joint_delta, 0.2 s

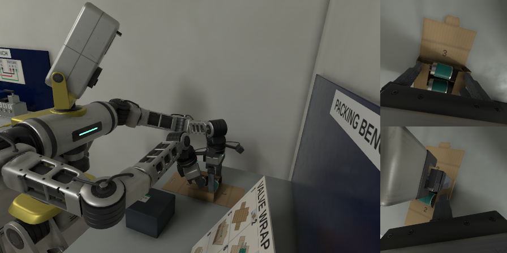R joints 79 -2 -81 86 -118 76 58, 443 165 923, 29 36 -88, 51 -84 -18, 0. L joints 66 43 -56 97 -109 105 47, 482 227 916, 7 0 -100, 2 -100 1, 102. Torso joints 368. Base. Camera 637 -495 1382, -33 88 -33, 93 37 5

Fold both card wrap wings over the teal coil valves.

R501499501499501501499500 L500497495494498500497501 B500500500
